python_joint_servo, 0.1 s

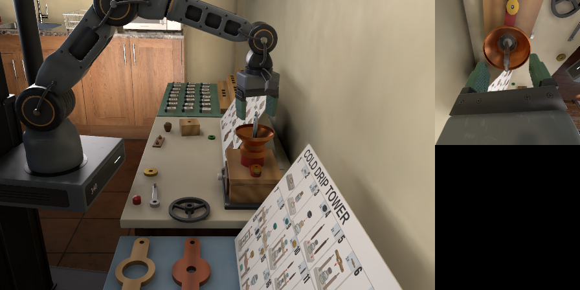R joints -9 32 76 0 72 71, 584 82 234, 1 0 -100, -88 -47 -1, 75. Torso joints 442. Base. Camera 574 -840 547, -9 91 -41, 99 11 3
arm.servo_j([-0.156, 0.565, 1.320, -0.004, 1.249, 1.239])
arm.gripper.move(0.075)
torso.move(0.442)
base.move(0.000, 0.000, 0.000)

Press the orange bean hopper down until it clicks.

arm.servo_j([-0.158, 0.595, 1.360, -0.005, 1.181, 1.242])
arm.gripper.move(0.091)
